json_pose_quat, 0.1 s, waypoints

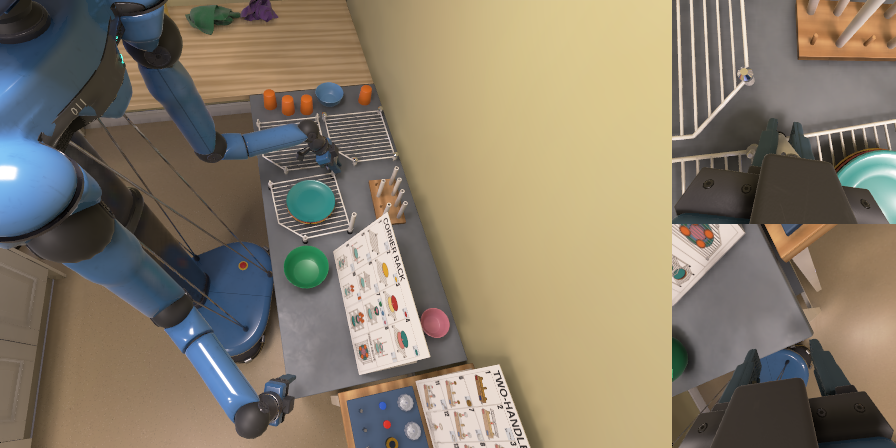R 411 -416 900, 27 27 -92, -4 -96 -29, 64. L 501 373 869, 50 0 -86, 1 -100 0, 18. Base. Camera 467 -425 1997, 4 44 -90, 100 6 7
{"right": {"position": [0.411, -0.416, 0.900], "rotation": [0.143, -0.980, 0.041, -0.131], "gripper": 0.064}, "left": {"position": [0.501, 0.373, 0.869], "rotation": [0.000, 0.965, 0.004, 0.261], "gripper": 0.018}, "base": [0.000, 0.000, 0.000]}

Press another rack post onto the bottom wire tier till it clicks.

{"right": {"position": [0.410, -0.417, 0.900], "rotation": [0.143, -0.980, 0.038, -0.132]}, "left": {"position": [0.501, 0.372, 0.872], "rotation": [-0.001, 0.966, 0.004, 0.259], "gripper": 0.000}, "base": [0.000, 0.001, 0.000]}
